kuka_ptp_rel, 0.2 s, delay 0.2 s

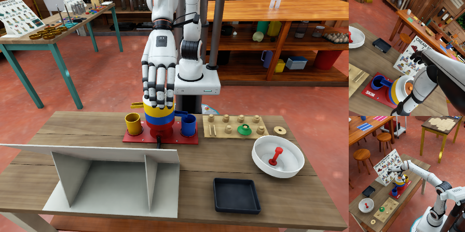R joints 16 -4 105 1 50 -35, 606 -92 971, 0 1 -100, 100 -1 0, 136, tips 21 -39 162, 30 171 161, 5 171 163, -18 172 157, -39 164 133. Torso joints 330. Camera 1170 -40 1328, -76 -5 -65, -5 100 -2

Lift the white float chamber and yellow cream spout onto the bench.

PTP_REL {A1 1.65, A2 -0.02, A3 -0.39, A4 0.80, A5 1.03, A6 -2.31}
